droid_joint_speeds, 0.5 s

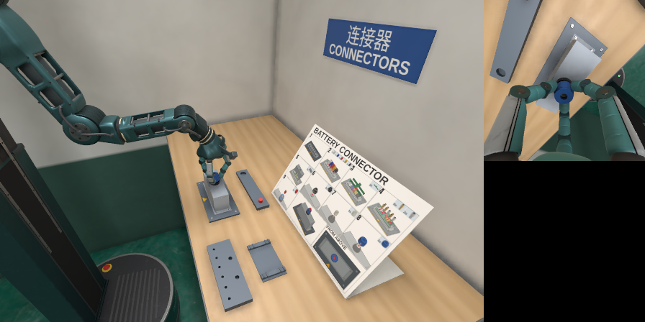R joints 3 13 84 11 -58 163, 522 -9 906, 0 0 -100, -98 -19 1, 28, tips 0 -22 153, 18 10 153, -20 12 153. Torso joints 834. Base. Camera 483 -696 1432, 16 81 -56, 98 -21 -2

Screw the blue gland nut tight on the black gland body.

[0.19, 0.19, -0.28, 0.83, -0.56, -1.61, 0.74, 0.000, -0.012, 0.000, 0.014, 0.009, 0.000, -0.008, 0.005, 0.000, 0.000, 0.000, 0.000, 0.000]
